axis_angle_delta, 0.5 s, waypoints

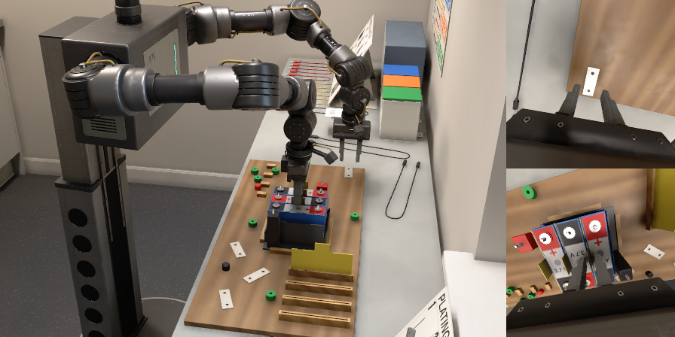R 501 -26 140, 0 0 -100, 10 -99 0, 17. L 581 366 72, 0 0 -100, -99 -13 0, 39. Base. Camera 798 -1446 1009, -25 84 -48, 96 28 -1

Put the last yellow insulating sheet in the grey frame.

right position: 4.4 -7.2 4.9; rotation: 0.64 0.58 -0.51 0.3; gripper: 2.8
left position: 0.0 0.0 0.0
base: 0.1 0.0 0.0
